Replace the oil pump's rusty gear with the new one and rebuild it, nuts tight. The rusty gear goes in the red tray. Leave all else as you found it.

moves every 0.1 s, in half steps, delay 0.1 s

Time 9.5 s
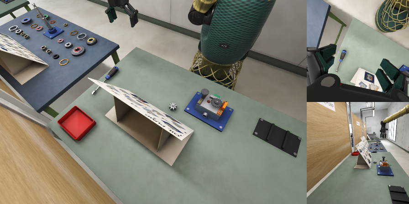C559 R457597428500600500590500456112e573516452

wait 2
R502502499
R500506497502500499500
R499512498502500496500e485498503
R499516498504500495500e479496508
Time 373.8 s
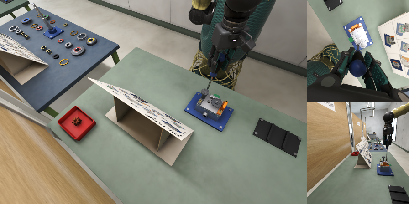C559 R552599349501600500401501485030e567512465

R502436496500474503500e477496512
R503420493500450500500
R505432489499426498500
R504456485500410500500e422512497
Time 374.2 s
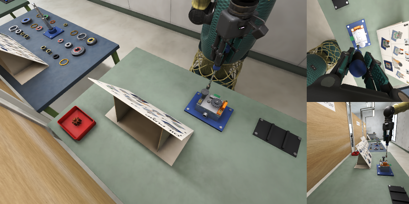C559 R553587348500600500406500466030e562511467

R505476484500402500500e416518489
R505490484502400499500e417520484
R507496485502400499500e422524480
R507500485499400498500e426528479
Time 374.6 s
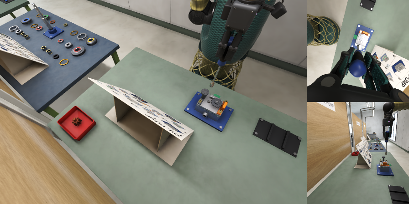C559 R554581345499600500452500413030e545514465

R505502484499400498500e429530477
R505502484500400500500e434532474
R507504485500400500500e439534470
R507504485502400499500e443538469
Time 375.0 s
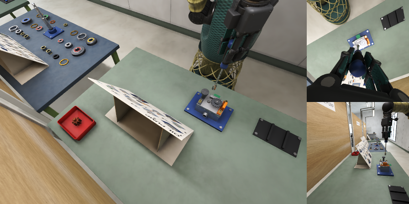C559 R555581342499600499525499403030e530521460

R507502485502400499500e448538469
R507502485500400500500e451538469
R507502485500400500500e455538468
R507502485500400500500e459540468
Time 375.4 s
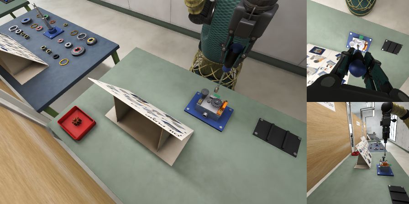C559 R556582338500600500585500447030e519529453

R505504484500400500500e464540467
R505504484500400500500e468540466
R507502485500400500500e470540465
R507502485500400500500e473540466
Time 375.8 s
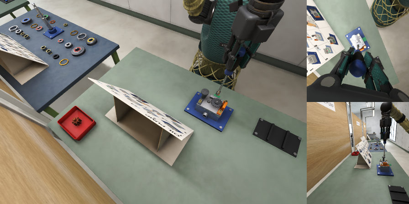C559 R557583335500600500598500520030e511537446

R504504485500400500500e478540466
R507504485500400500500e481540467
R507502485500400500500e483538466
R507502485500400500500e485536466
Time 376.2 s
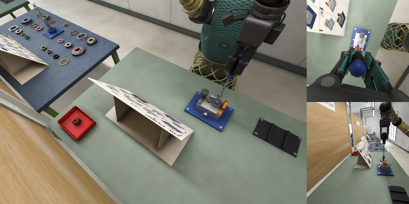C559 R558583332500600499558500582030e506546438

R507504485500398500500e489536468
R507504485501398502500e492536469
R507502485500400500500e494536467
R507504485500400500500e493534470
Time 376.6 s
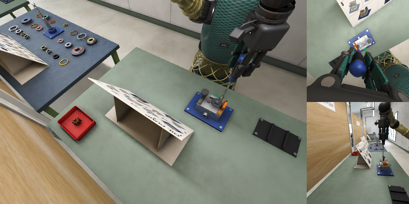C559 R560584328500600500485500599030e503554431

R505506484500400500500e496534471
R507510485500400500500e496536471
R507516485500400500500e495538472
R505524486498404501500
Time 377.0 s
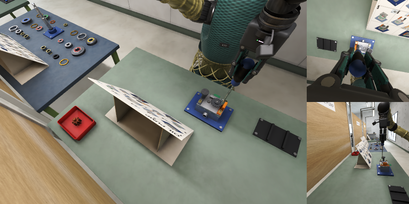C559 R561586325500600500421500562030e502562425

R505538489500424500500e496514491
R504544492500448500500e494506499
R502528496500472500500
hold
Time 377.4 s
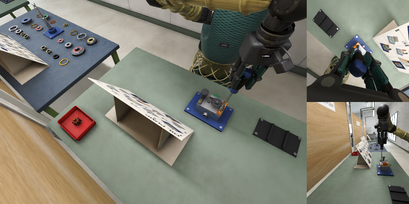C559 R562593323500600500400500509030e501566422

hold
R501498502
R501500502
R501506502
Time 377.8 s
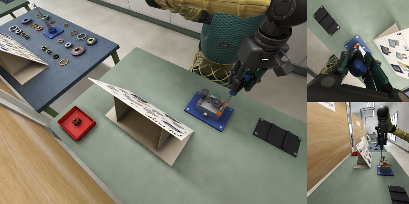C559 R562594322500600500400500505030e501567422

R502510503499500498500
R502512503
R501508502
hold
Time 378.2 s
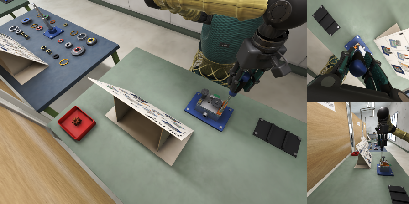C559 R562597323501600499400501505030e500567422

R502500499
hold
hold
R500506500
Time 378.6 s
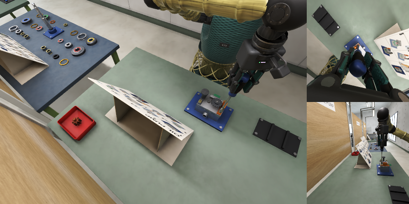C559 R562597323501600499400501505030e500568422

R500510500
R500508500
hold
hold
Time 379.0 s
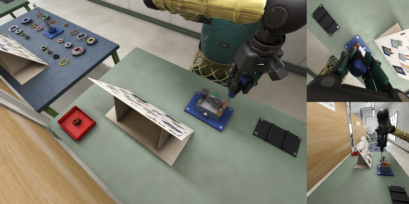C559 R562599323501600499400501505030e499568422

R500498500500546500500e505488504
R500500500502590499500
R501500502500606500500e513468515
R503500500501606502500
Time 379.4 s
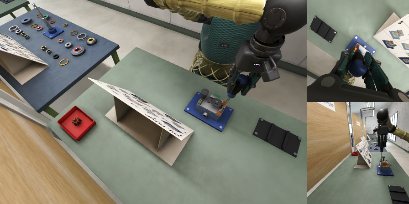C559 R562599323501600499407501538030e500565424

R502500499502606499500e519466513
R503500500502606499500
R501500502502606499500e521466515
R501500502502608499500
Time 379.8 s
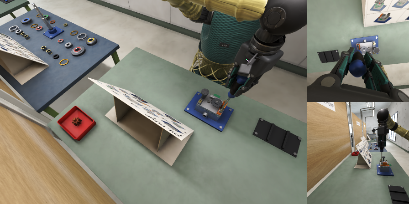C559 R562599323500600499462501593030e504558427

R502500499502608499500e525466514
R503500500502606499500
R503500500502606499500e529466513
R501500502502606499500
